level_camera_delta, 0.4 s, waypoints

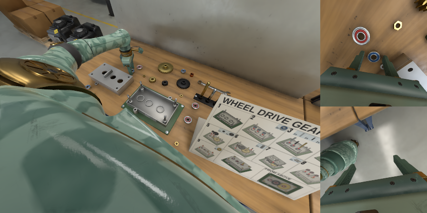R 445 410 -355, 1 100 -1, 77 -1 -64, 110. L -197 517 589, 1 100 0, -5 0 -100, 53. Base. Head 40 60. Camera 539, 0 87 50, 100 0 0

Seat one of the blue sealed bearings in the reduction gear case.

R500500500 L500502499499500500460 B500500500
